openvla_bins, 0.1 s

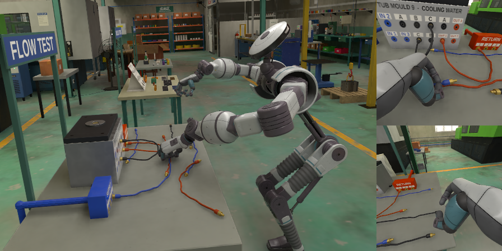R -30 -189 2322, -14 96 -26, -94 -5 33, 10, tips 24 37 133, 26 80 135, 9 54 93. L -100 166 1808, -10 65 75, 96 -13 25, 0, tips 25 -45 134, 28 -65 134, 9 -54 88. Base. Camera 667, -5 -96 -28

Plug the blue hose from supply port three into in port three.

128 128 128 128 128 128 22 128 128 128 128 128 128 128 128 128 128 128 128 128 128 128 1 128 127 128 128 128 128 128 128 127 128 128 128
